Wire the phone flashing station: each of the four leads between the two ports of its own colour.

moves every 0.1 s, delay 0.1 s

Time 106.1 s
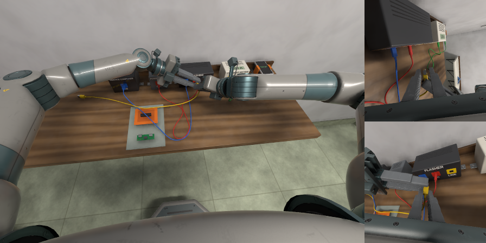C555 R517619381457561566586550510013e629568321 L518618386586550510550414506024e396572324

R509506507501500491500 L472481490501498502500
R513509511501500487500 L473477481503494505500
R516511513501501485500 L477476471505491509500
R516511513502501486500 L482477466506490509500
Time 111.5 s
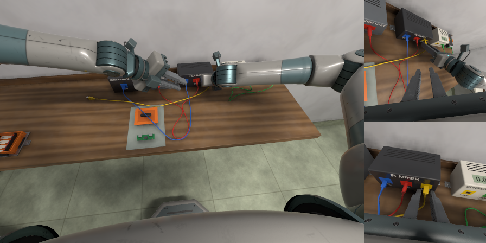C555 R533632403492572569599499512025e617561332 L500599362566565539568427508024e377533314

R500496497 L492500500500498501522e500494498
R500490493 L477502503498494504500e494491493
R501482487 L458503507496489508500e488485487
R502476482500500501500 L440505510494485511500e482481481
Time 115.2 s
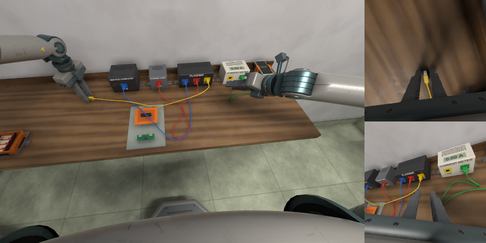C555 R553613378458561567586549510028e655557291 L381640384500600500518500598024e366540306

hold
hold
L500499499
L500492499
L501483499
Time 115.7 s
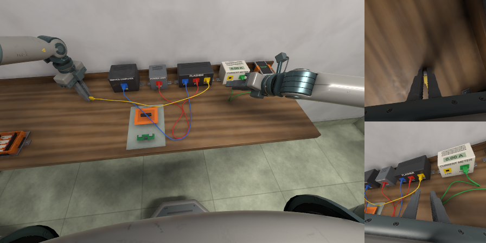C555 R553613378458561567586549510028e655557291 L381641384500600500518500598011e366540306

L508469499502502500500
L518458499503504500500
L530447500505506499500
L540440500506508498500
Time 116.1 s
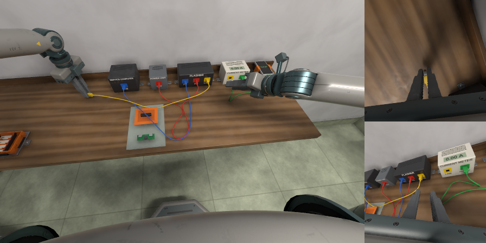C555 R553613378458561567587549510028e655557291 L383633384500600502520498598011e365535304

L547437501508510497500
L550437500508511497500
L554441501509512497500e506471496
L558445501509513496500e509472498
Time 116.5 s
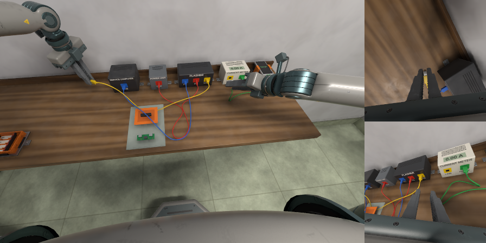C555 R553613378458561567586549510028e655557291 L398612384503599510531489595011e364524300

L563452501510514495500
L567459501511515494500
L571467501511516493500
L574473501511517492500
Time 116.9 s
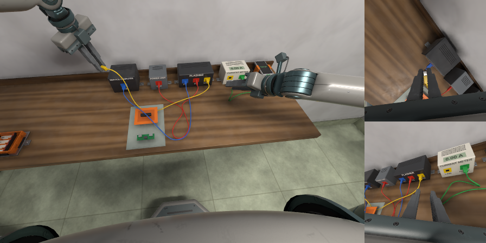C555 R553613378458561567586549510028e655557291 L422593385511597522546475585011e368515300

L577479502512517491500e515497513
L578484502512517490500e516500515
L579490501511518489500e517505518
L579493501511518489500
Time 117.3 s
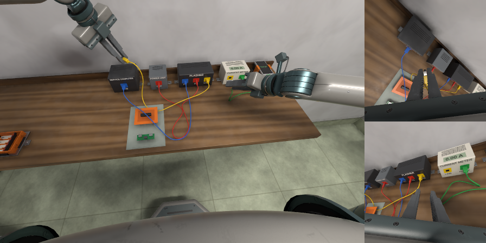C555 R553613378458561567586549510028e655557291 L445587387524592531558461572011e372513303

L579497501510518488500
L579498502510518488500
L579499502509518487500
L579499502509518487500e528526528
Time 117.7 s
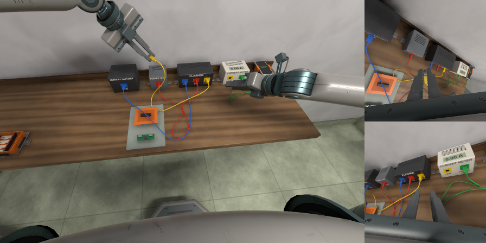C555 R553613378458561567586549510028e655557291 L476586388545583534566444550011e381519313

L579501502508518486500e530531528
L579503501508518486500
L578507501507517486500
L577512502506517486500
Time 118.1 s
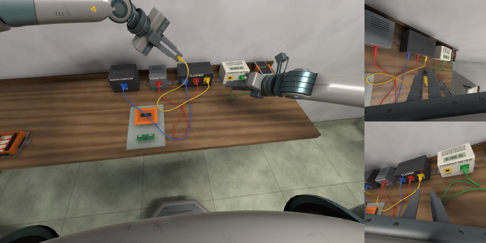C555 R553613378458561567586549510028e655557291 L500586389561573530565432532011e389526320

L573522502504515486500
L569532502504514487500
L561545501503512489500
L554553501502510491500
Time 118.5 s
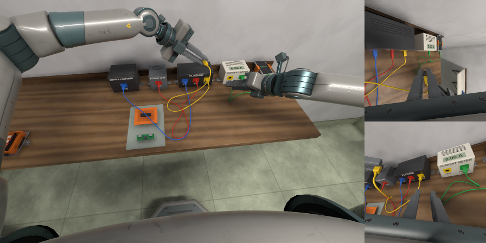C555 R553613378458561567586549510028e654557291 L526592390577561520559421516011e403545330

L545554500502508493500
L537549500501506494500
L528539500501504495500
L521529499501503496500
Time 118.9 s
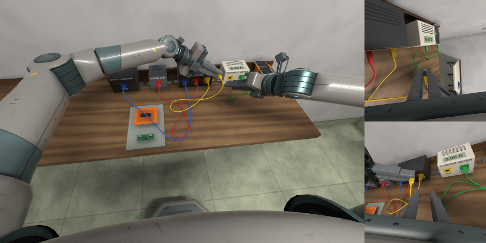C555 R553613377458561567586549510028e654557291 L544610390584553512552415508011e418567332

L512517499
hold
hold
hold
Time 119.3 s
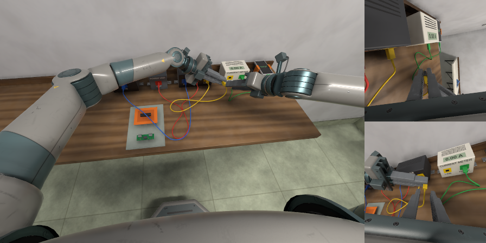C555 R553613377458561567586549510028e654557291 L549618390586550510550413506011e424576331

hold
hold
L499498499
L498497499
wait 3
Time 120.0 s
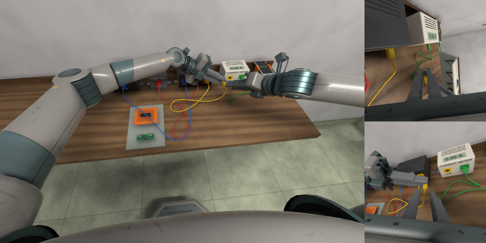C555 R553613378458561567586549510028e654557291 L549618390586550511550413506011e424576332

R496503504500499501500
R492507509
R489512514
R488513516500499500500
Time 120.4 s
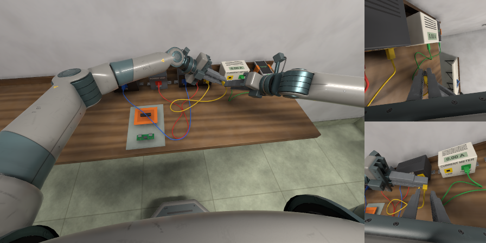C555 R551614380456561566586550510028e654557293 L549618390586550511550413506011e423576332

R490512513
R492508510
R495504505
R497502502500500500472
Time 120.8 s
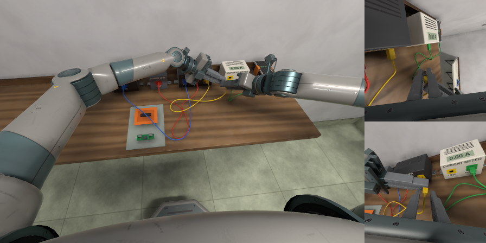C555 R548618384456561566586550511028e650560297 L549618390586550511550413506011e424576331

hold
hold
hold
L499498499500500500513
hold
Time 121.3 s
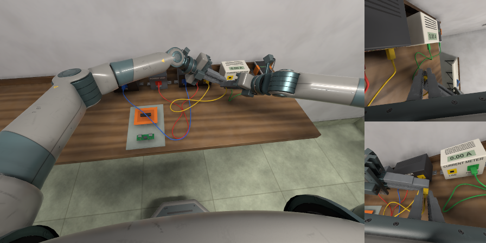C555 R548619385456561566586550511013e650561298 L549618390586550511550413506011e424576332

hold
hold
L498498498
L493495498
R499499500500500499500 L485491497
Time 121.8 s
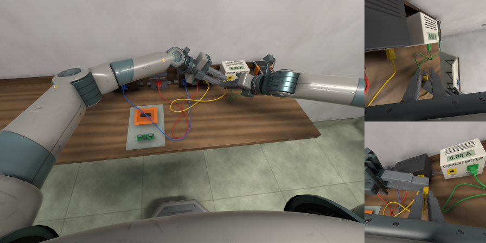C555 R548619385456561566586550511013e650561298 L549618390586550511550413506024e424576332

R503502503501500496500 L477485495501499501500
R508506507501500492500 L472481491501498502500
R512509510501500488500 L474479483503495505500
R514510511501500487500e493494512 L479479475504493507500
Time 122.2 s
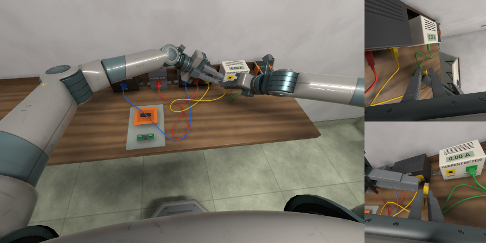C555 R549620386458562566588547511013e649560299 L543614389585551512551414506024e416572331

R515509511502500487500 L483479470505492508500
R514509511502501487500 L485480468505492508500e486428499
R514509510502501488500 L487482469504492508500e491445497
R512508510501501489500 L488483470504492508500e492467496
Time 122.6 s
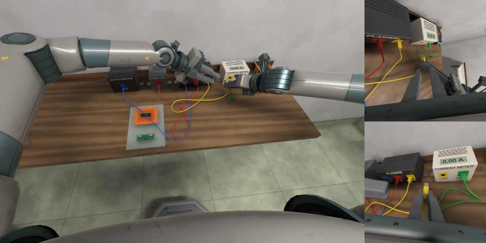C555 R555624390468567567594533512013e647559303 L537607381579557523557418506024e408549331

R512509510501500488500 L489484471504492508500
R515511513502500485500 L488482471506492508500
R518513515502500483500 L489483473506492508500
R518513515502501483500 L492487481
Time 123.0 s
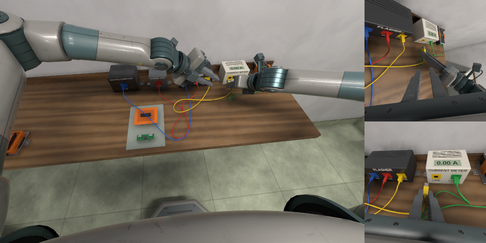C555 R559628394478570568598518512013e645559306 L533602371570563533564424508024e404541330

R516510512502501486500 L496493490502497503500
R509506507
R504502503501500496500
hold
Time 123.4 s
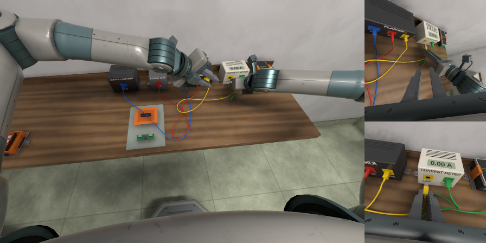C555 R565632399491571570599502512013e641560310 L531599366565565539568427508024e404540329

hold
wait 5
R498498499
hold
hold
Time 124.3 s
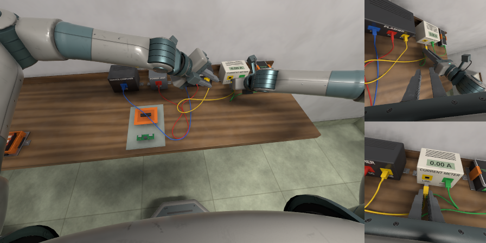C555 R565632399491571570599500512013e641560310 L531599366565565539568427508024e404540329

hold
R499498503
R498497507
R498497509
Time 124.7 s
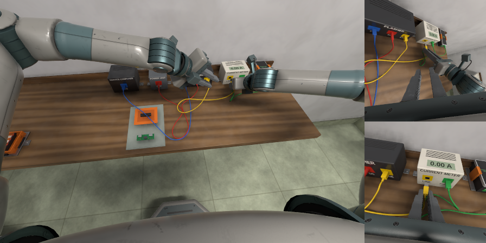C555 R565632400491571570599500512013e641560311 L531599366565565539568427508024e404540329

R498498509
R499498506
R499498504
R499498503e497497504
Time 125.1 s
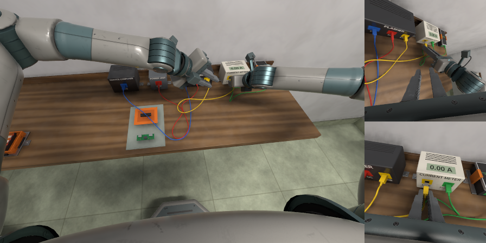C555 R564632403491571570599500512013e640560312 L531599366565565539568427508024e404540329

R499499504
R499499505
R498499507
R498499507
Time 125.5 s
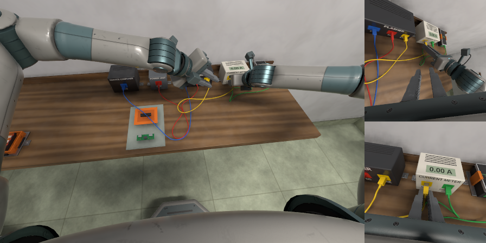C555 R564631405491571570599500512013e639559313 L531599366565565539568427508024e404540329

R498499509
R498499510
R498499510
R498499512
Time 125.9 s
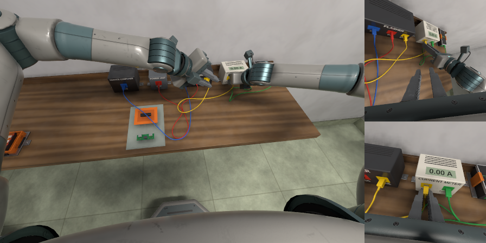C555 R564631407491571570599500512013e638559315 L531599367565565539568427508024e404540330

R498499512
R498499511
R498499510
R499499504 L499501501
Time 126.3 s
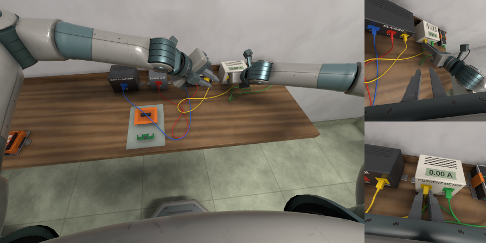C555 R564632409491571569599501512013e637559317 L531599367565565539568427508024e404540331

R500499499
R500499498
R499499498
hold
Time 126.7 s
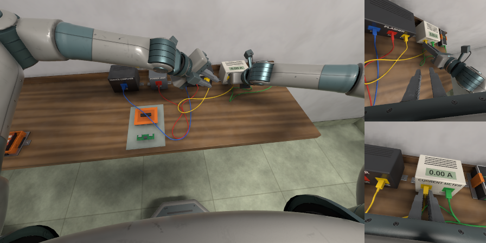C555 R564632407492571570599500512013e638560314 L531599367565565539568427508024e404540330

R498499499500500500500
hold
hold
R499499498500500500512
hold
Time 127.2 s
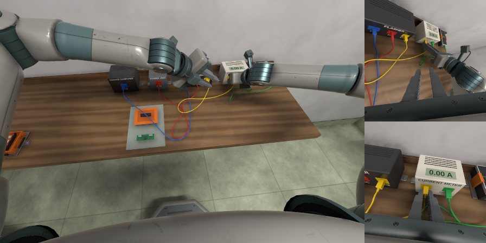C555 R564632407492571570599500511013e638560314 L531599366565565539568427508024e404540329

hold
R500498499
R500495497 L499488499500500500540e500489499
R500490493 L499470499500500500540e500474497
R500482487 L499453498500500500538e500460494
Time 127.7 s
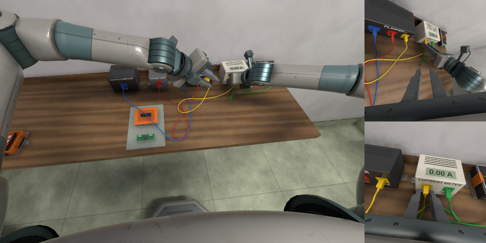C555 R564631407492571570599500511025e638560314 L531598366565565539568427508032e404539329

R501476481e508487493 L500444498e500455492
R501466477500500500540e510483490 L500451498e500463492
R503454475500500500540e512478487 L499469498e500478495
R502442475500500500527e513474485 Le500492498
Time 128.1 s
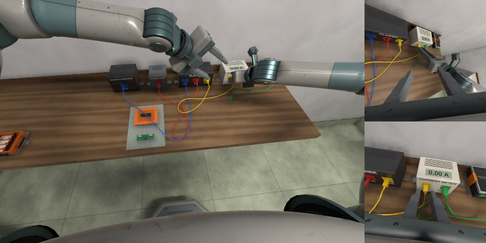C555 R565624402492571570599500511043e641556311 L531582366565565539568427508070e404525327

R502434474e513471484 L499497499e500499500
R501434475e510473486
R501441478e508476488
R501456484
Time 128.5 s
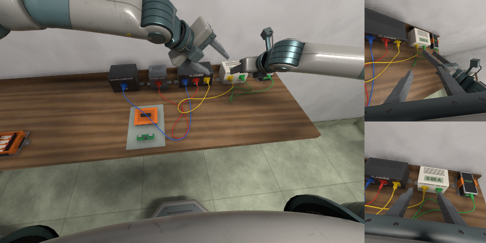C555 R566603393492570570599501511070e646546305 L531579366565565539568427508070e404523326

R500475490
hold
hold
hold
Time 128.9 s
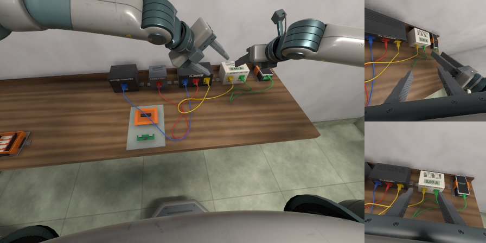C555 R566593389492571570599501511070e647542303 L531580366565565539568427508070e404523327

hold
hold
R499499499
hold
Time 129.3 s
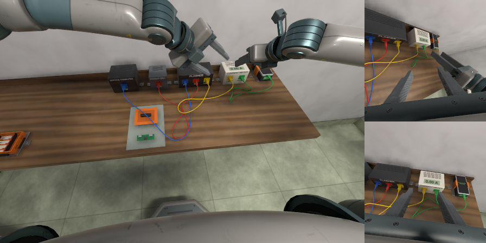C555 R566593389492571570599501511070e647542303 L531580366565565539568427508070e404523327

hold
hold
hold
hold
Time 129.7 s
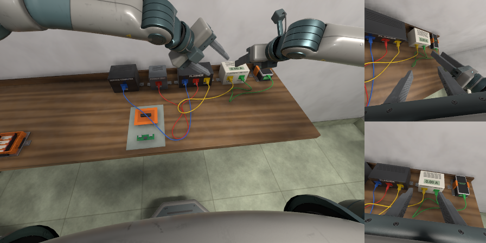C555 R566593389492571570599501511070e647542303 L531580366565565539568427508070e404523327

done
